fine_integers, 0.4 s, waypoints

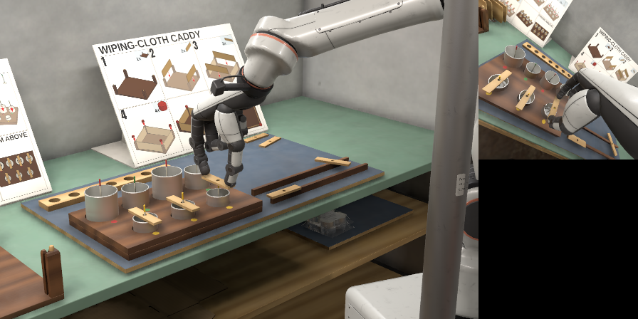R 386 353 900, 0 0 -100, 94 34 0, 32, tips 21 33 176, 22 109 178, 9 63 92, -14 60 82, -31 59 74. Base. Camera -908 773 1413, 89 -32 -34, -34 -94 -1
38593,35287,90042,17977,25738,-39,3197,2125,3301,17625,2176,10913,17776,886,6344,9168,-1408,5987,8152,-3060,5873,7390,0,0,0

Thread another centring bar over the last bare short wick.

38577,35335,88125,17966,25747,-1,1671,2154,3667,17565,2137,10478,17795,888,6304,9164,-1424,6018,8114,-2985,5827,7429,5,3,0
